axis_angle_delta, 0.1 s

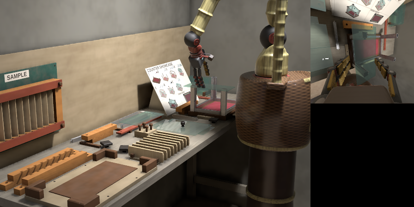R 398 -38 1083, -6 -55 -83, -9 -83 55, 85. Base. Camera -363 2242 1556, 41 -88 -25, -91 -42 -1

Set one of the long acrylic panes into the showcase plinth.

position: -0.1 1.7 -0.2; rotation: -0.99 0.13 0.00 9.5; gripper: 4.5
